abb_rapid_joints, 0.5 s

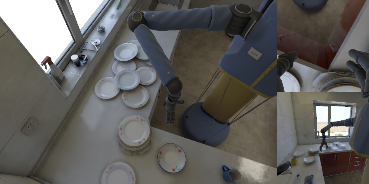R joints 91 50 -111 126 -73 -12 118, 566 -252 141, 1 0 -100, 69 72 0, 119, tips 0 -71 177, 15 71 178, -15 70 178. Torso joints 855. Base. Camera 1051 -40 1253, -35 -37 -86, -70 71 -2
MoveAbsJ [90.7,49.7,-111.4,125.9,-72.6,-12.1,118.2], vmax, fine, tool0;
g_MoveTo 119.3;
Set_thumb [0.0,-71.5,176.9];
Set_index [15.2,70.7,178.3];
Set_middle [-15.2,70.0,178.4];
Set_torso [854.8];
Set_base [0.0,0.0,0.0];

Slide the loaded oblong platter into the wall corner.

MoveAbsJ [90.7,49.6,-111.4,125.7,-72.6,-12.0,118.2], vmax, fine, tool0;
g_MoveTo 119.7;
Set_thumb [0.0,-71.7,176.8];
Set_index [15.2,71.0,178.2];
Set_middle [-15.2,70.4,178.4];
Set_base [73.0,-10.2,2.8];
